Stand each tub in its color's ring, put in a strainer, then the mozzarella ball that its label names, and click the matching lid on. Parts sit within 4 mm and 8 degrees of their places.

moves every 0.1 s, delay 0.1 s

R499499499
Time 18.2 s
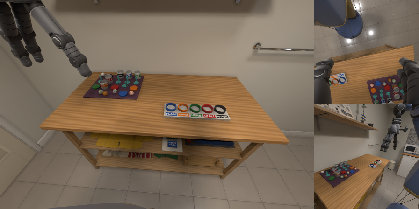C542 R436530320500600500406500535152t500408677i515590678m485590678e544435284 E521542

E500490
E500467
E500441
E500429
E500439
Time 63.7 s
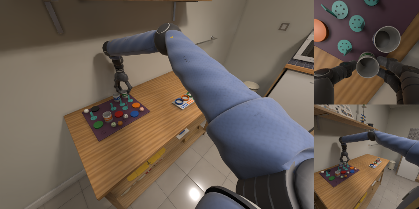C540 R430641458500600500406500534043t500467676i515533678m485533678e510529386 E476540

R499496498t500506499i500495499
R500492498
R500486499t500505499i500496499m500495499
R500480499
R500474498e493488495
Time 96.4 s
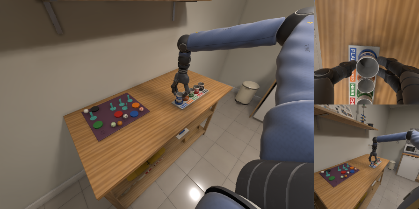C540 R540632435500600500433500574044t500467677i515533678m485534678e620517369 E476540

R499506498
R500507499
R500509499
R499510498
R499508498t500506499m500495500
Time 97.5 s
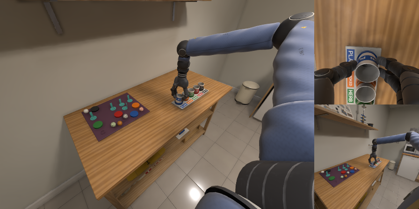C540 R540639435500600500433500574043t500467676i515532677m485534678e620520370 E476540

R498489497507500492500
R497486497508500490500m500495499
R497487498507500492500m500494499
R499493499504500495500
R500497499
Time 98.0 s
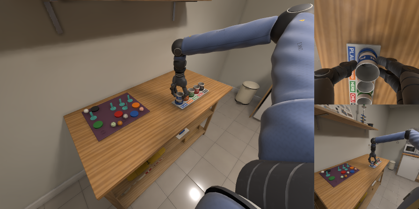C540 R539634435512599511433500574044t500467676i515532678m485535678e614514371 E476540

hold
hold
R498501497501500500500
R497504496
R498504496
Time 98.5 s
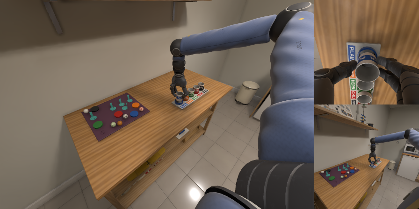C540 R539635435513598512433500574044t500467676i515532678m485535678e614515372 E476540

R499503498
R499503499
R499504499
R499506499
R500508498
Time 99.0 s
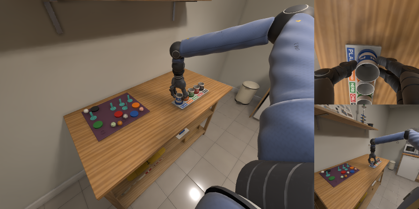C540 R539638434513598512433500574044t500467676i515532678m485535678e614516372 E476540

R499509498
R499508498
Ri500498500m500495499
Rm500494499
hold
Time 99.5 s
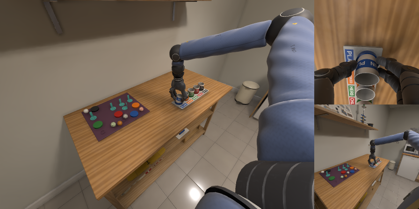C540 R539641435513598512433500574043t500467676i515531678m485535678e613518373 E476540

hold
R499497498503500497500e494496502
R498494498505500494500m500495499
R497491497508499491500t500504499i500500499
R497488497510499489500
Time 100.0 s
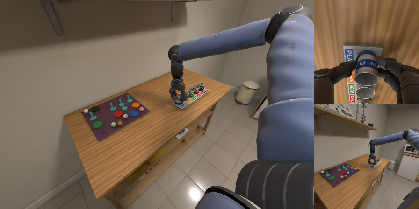C540 R539641434517597515433500574043t500467676i515531678m485535678e611516374 E476540

R498489498508500490500
R498492499506500493500i500499500m500494499
R500496499t500505499m500493499
Rt500506499
Ri500498500
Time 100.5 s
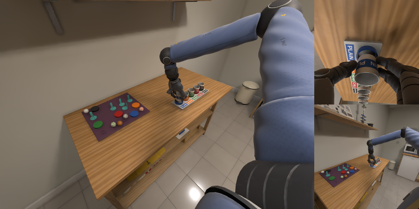C540 R539637434530592527433500574043t500467676i515531677m485535678e603511376 E476540

R499498498500500499500t500505499
Ri500499500m500494499
R499498499t500504499
Rt500503499
Rm500495499
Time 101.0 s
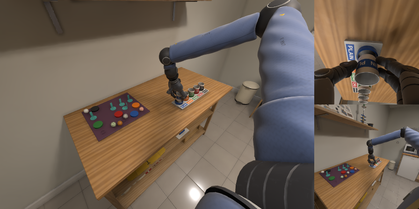C540 R539637434530591527433501574043t500467676i515531677m485535679e602511376 E476540

R500498498i500501500
R501499498i500500501m500494499
Rt500504499i500499500
hold
hold
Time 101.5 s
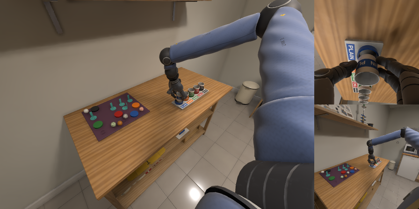C540 R539637434530591527433501574044t500467676i515531678m485535679e602511376 E476540

R499502499499500502500
R500506500499500503500
R501508500499500502500i500501500e505506500
R500506499
R498503498
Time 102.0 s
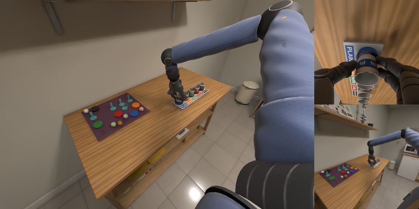C540 R539640435528593525433500574044t500467676i515531678m485535679e603513376 E476540

Ri500499500
hold
R500498499500500501500
hold
hold
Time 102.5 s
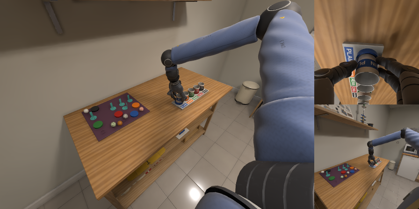C540 R539641434528593525433500574044t500467676i515531678m485535679e604513376 E476540

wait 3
R499498499
hold
hold
R499498498
hold
Rt500502500m500497499
Rt500499500m500499500
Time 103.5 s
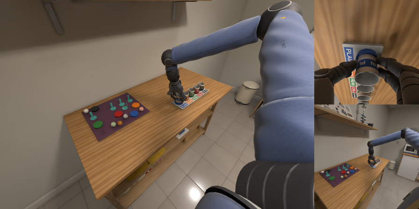C540 R539641434527593525433500574044t500467676i515531678m485535679e604513376 E476540

Rt500498500i500502500m500502500
Rt500497500i500503500m500503500
Ri500504500m500503500
Rt500498500i500504500m500501500
Rm500499500
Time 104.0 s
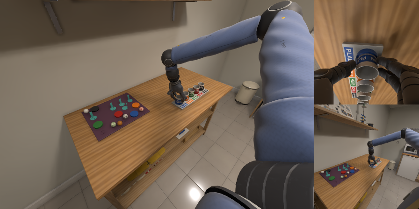C540 R539641434527593525433500574049t500464677i515533678m485538679e604513376 E476540

hold
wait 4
Rt500493500i500507500m500506499
hold
Rt500494500i500506500m500505500
hold
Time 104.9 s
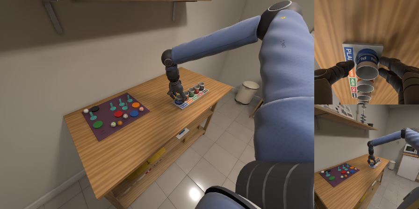C540 R539641434527593525433500574060t500458677i515541678m485541678e604513376 E476540

hold
hold
R499495499
R499491499
R500484499
R500476498
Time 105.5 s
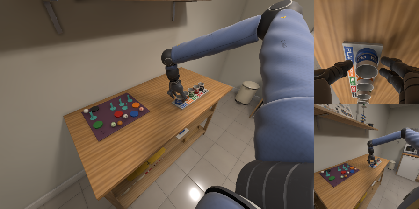C540 R538640434527593525433500574065t500455677i515543678m485543678e604513376 E476540

R500473498e502489495
R499476499
R499483499
hold
hold
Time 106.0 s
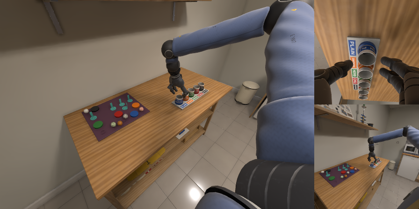C540 R539629434527593525433499574065t500455677i515543678m485543678e606508373 E476540

hold
hold
R493491499500496500500t500508500i500492500m500491500
R484485501499490501500t500512500i500488500m500488500
R470486503498481503500t500512500i500488500m500488500
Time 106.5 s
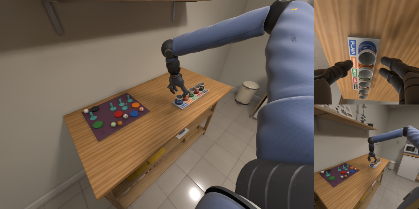C540 R538628434527593526431500573062t500457677i515542678m485541678e606507373 E476540

R459491504496473504500t500512500i500488500m500487500e499500501
R453496505495468505500t500512500i500488500m500488500e495501503
R448498506494466505500t500503499i500498500m500497499e492503505
R447500506494465504500t500509497i500493498m500493497e487506508
R448501507494466504500t500501500i500499500m500498500
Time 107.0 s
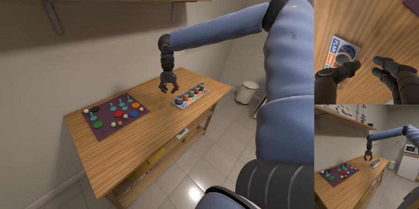C540 R516625437508596527405499533027t500475677i515524678m485524678e602506374 E476540

R446502507493465503500t500508498i500494499m500493499e480518515
R446502507492465502500t500512496i500490497m500490497e473518517
R447503506492465501500t500499500i500500501m500500501e463510516
R446501507493465501500t500502500i500497500m500498500e453502515
R445501506493465500500t500493503i500504502m500505502e444500514
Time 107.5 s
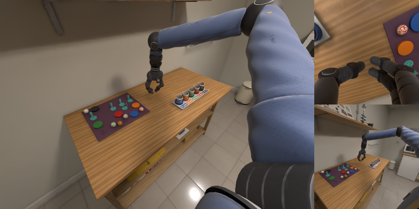C540 R489626441492599513404496472009t500485673i515517676m485515676e588510381 E476540

R445501506494465498500e435500513
R447501507495466497500t500496502e428501510
R447501507495466497500e426511510
R450501505495468497500e427518508
R455503504496472496500
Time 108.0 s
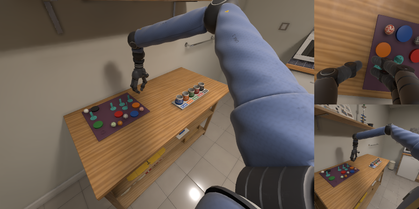C540 R458628445494600494444492417019t500478676i515520678m485520678e547512388 E476540

R457505504497473496500
R459507503499474495500
R465508502499477496500
R477510501500485497500
R490510501500492499500
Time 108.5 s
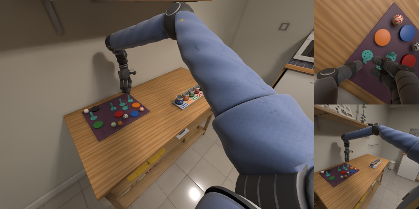C540 R440631447504599489483490402019t500478676i515520678m485520678e516514384 E476540

R498505500
R500499499501500500500
hold
hold
hold
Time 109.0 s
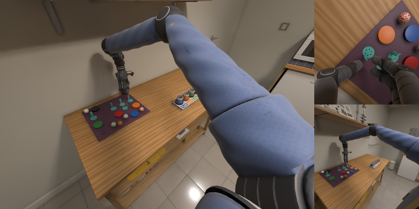C540 R437634448506599489489490401019t500478676i515520678m485520678e510516383 E476540

hold
R501499499
R501499498
hold
hold
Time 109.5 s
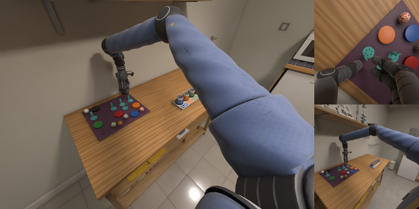C540 R437634448506599489489490401019t500478676i515520678m485520678e511516383 E476540

hold
R500506499500499500500t500505500i500496500m500496500
R501513500500498500500
R500516500t500505500i500496500m500496500
R500513499t500505500i500496500m500496500
R500507498t500505500i500496500m500496500
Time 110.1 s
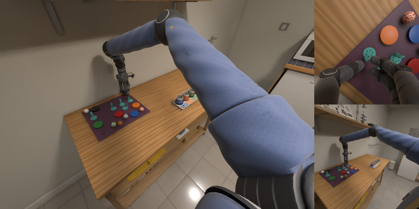C540 R438639448506599489491490401011t500483676i515517678m485517678e510519384 E476540

Rt500505500i500495500m500496500
Rt500505500i500495500m500496500
Rt500505500i500495500m500496500
Rt500503500i500495500m500496500
Rt500501500i500499500m500499500
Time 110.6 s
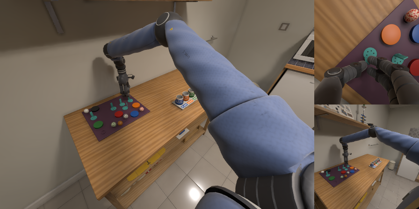C540 R438641448506599489491490401000t500490677i515510678m485511678e511520385 E476540

Rt500503498i500498499m500499499
Rt500507496i500496497m500496498
R499494498t500509496i500493497m500495498
R499489498t500507497
R500480499
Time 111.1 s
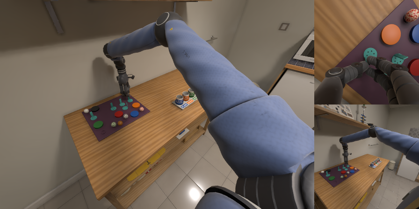C540 R438641448506599489491490401000t500494675i515509677m485507677e511520384 E476540

R500474499i500493497m500496498
R500471499
R500474498
R500483498i500493497
R499493498m500497499
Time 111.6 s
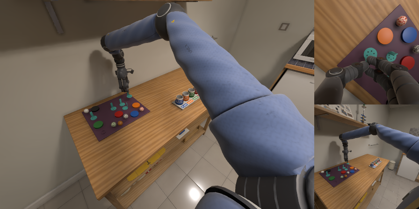C540 R438628448506599490491490401000t500494675i515509677m485506676e511513382 E476540

hold
hold
R507491500
R516484502500499500500e507491499
R531482507e518488501
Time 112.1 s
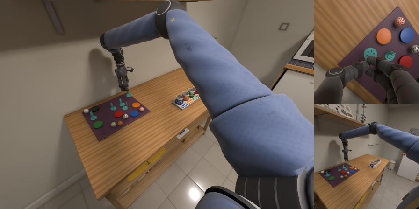C540 R438627448507599489491490401000t500494675i515509677m485507676e512512382 E476540

R543487509500498500500e526490503
R552492513500497500500i500492497
R554494513
R554496513500498499500
R554496512500497499500
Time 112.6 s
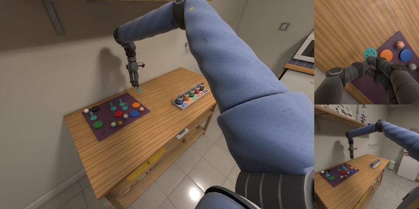C540 R463621455506599490495490401000t500494675i515509677m485507676e533504384 E476540

R553496512
R555496513500498500500
R555495513500497500500e528497500
R555495513500497499500
R553496512500498499500e526506502
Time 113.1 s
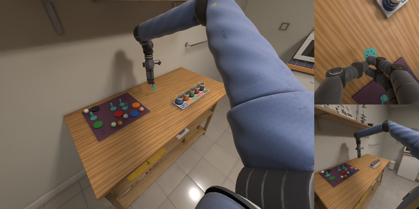C540 R489620462507599490500490400000t500494675i515509677m485507676e548501384 E476540

R555496513500498499500e530512503
R555497512500497499500
R554496513500497499500
R553495513500498500500
R555495513500498500500
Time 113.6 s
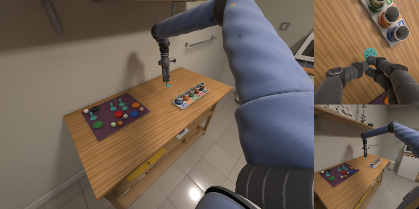C540 R518619469508599490504490401000t500494675i515509677m485507676e564502383 E476540

R554496512500498499500
R555496512500497499500
R554496512501497499500
R554496512501498499500
R554496512500498499500
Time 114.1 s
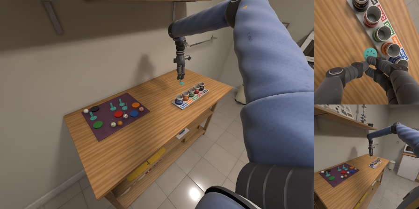C540 R547617477508599491509490401000t500494675i515509677m485507676e576504382 E476540

R554496513500497500500
R554497513500497500500
R553498512500498499500
R548501510501498499500t500505498
R542505509501498499500
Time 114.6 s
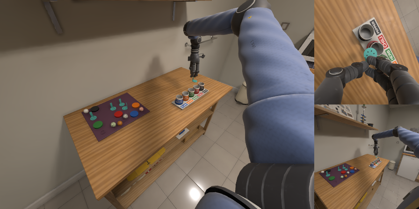C540 R578617485508599491513490401000t500494675i515509677m485507676e584514383 E476540

R529508505
R515510502500499499500t500506498
R506506500
R501501498
Ri500491496m500496498
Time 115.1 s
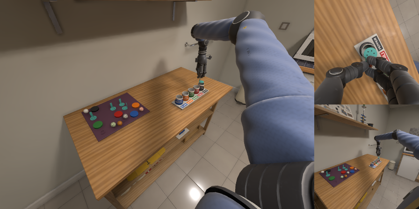C540 R589621488508599491515490402000t500494676i515509678m485507676e584520385 E476540

hold
hold
R501501499m500496499
R502504500
R501504500
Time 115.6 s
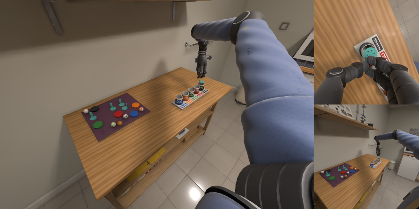C540 R589621488509599491515490402000t500494676i515509678m485506676e584520385 E476540

R500503499
R500503497
R500504496
R500508497
R499511498
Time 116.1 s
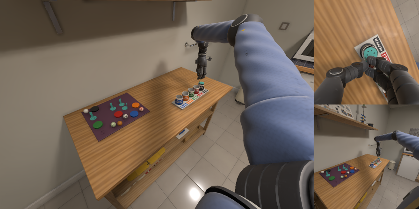C540 R590624489509599491515490402000t500494676i515508678m485506677e584522385 E476540

R500513498
R500512497
R500510497
R499507497
hold
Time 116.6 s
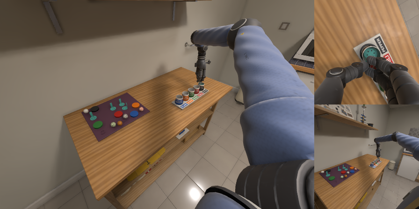C540 R590631489509599491515490402000t500494676i515508678m485506677e585526386 E476540

hold
hold
hold
Rt500505498i500493497m500497499
Rt500502499i500498499m500499499
Rt500499500i500501500m500501500
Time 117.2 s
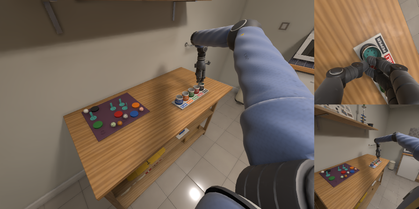C540 R590632489509599491515490402000t500493676i515509678m485506677e586526386 E476540

Rt500498500i500502500m500502500
Rt500496500i500503500m500503500
Rt500495500i500504500m500505500
Rt500487500i500511500m500511501
Ri500508500m500510501
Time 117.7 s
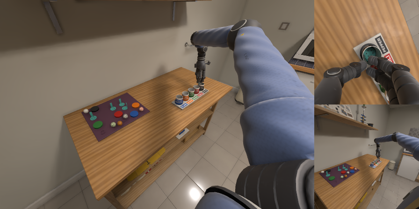C540 R590632489509599491515490402005t500486676i515515678m485512677e586526386 E476540

Rm500508501
hold
R500497497
R500493497
R497488497
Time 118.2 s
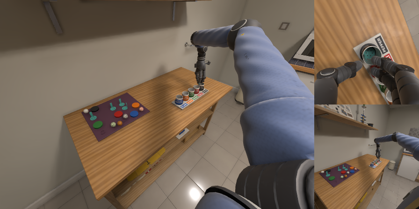C540 R590632489509599491515490402019t500478676i515520678m485520678e586526386 E476540

R486484494
R474483490500501500500
R462486485500502500500
R454492482500503500500
R449496482500503500500
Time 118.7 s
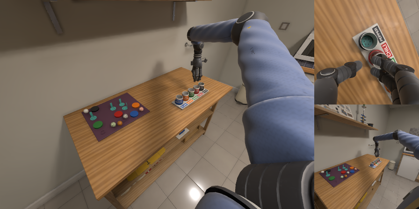C540 R578626485509599491514490401019t500478676i515520678m485520678e587520384 E476540

R449499482
R448500482500502500500
R449500482500502500500
R448499482500503501500
R449499483499503501500e480501505
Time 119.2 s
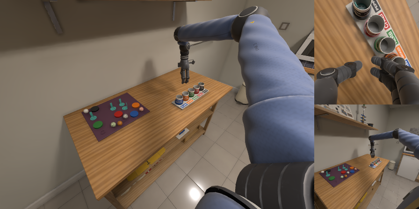C540 R551626476509599492509491401019t500478676i515520678m485520678e585517384 E476540

R449500483e477501506
R448500482500502500500e477502506
R449500482500503501500e478503506
R449500482e473498505
R449499483500502501500e469493504
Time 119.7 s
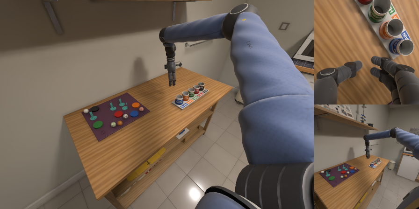C540 R524627467508599491505490401019t500478676i515520678m485520678e577515386 E476540

R449499483500502500500e468497504
R448499482500503500500e469503505
R450500482e471506505
R450500483500502501500e470506505
R449499483500502501500
